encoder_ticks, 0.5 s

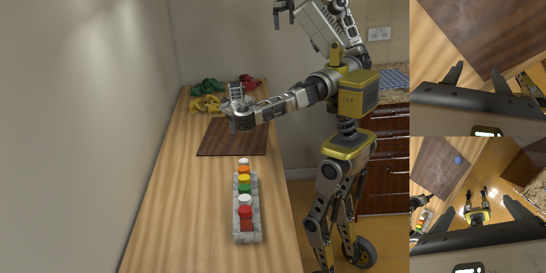R joints 155 10 -124 55 151 -115 39, 391 -104 518, 0 0 -100, 0 -100 0, 110. L joints 73 75 -70 120 -92 96 32, 361 317 122, 0 1 -100, -22 -98 0, 65. Torso joints 473. Base. Camera -858 1551 974, 69 -57 -45, -68 -72 -13
3808,2158,635,2671,3767,742,2492,110,2883,2898,1247,3418,1000,3135,2417,65,473,0,0,2048

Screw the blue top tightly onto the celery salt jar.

3807,2157,635,2667,3767,740,2490,110,2923,2564,1185,3225,935,3150,2690,65,472,0,0,2048
